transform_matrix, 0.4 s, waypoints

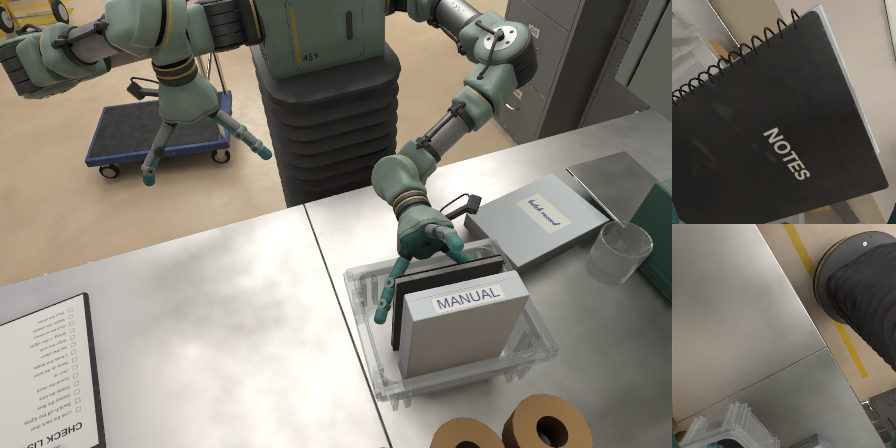R 382 -300 220, 0 0 -100, -47 89 0, 142, tips 0 -108 127, 95 55 129, -96 55 129. L 742 -17 155, 100 -9 -5, 5 -1 100, 142, tips 0 106 130, 96 -55 129, -96 -53 129. Camera 1024 -229 717, -63 14 -76, 29 95 -7
right matrix: -0.885 -0.465 -0.001 0.382 -0.465 0.885 0.003 -0.300 -0.001 0.003 -1.000 0.220; gripper: 0.142; thumb: 0.000 -0.108 0.127; index: 0.095 0.055 0.129; middle: -0.096 0.055 0.129
left matrix: 0.088 0.046 0.995 0.742 0.996 -0.009 -0.088 -0.017 0.005 0.999 -0.046 0.155; gripper: 0.142; thumb: 0.000 0.106 0.130; index: 0.096 -0.055 0.129; middle: -0.096 -0.053 0.129

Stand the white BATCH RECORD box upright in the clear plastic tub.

right thumb: 0.000 -0.109 0.126; index: 0.096 0.055 0.129; middle: -0.096 0.056 0.128
left matrix: 0.088 0.046 0.995 0.744 0.996 -0.009 -0.087 -0.017 0.005 0.999 -0.046 0.164; thumb: 0.000 0.108 0.127; middle: -0.096 -0.054 0.129
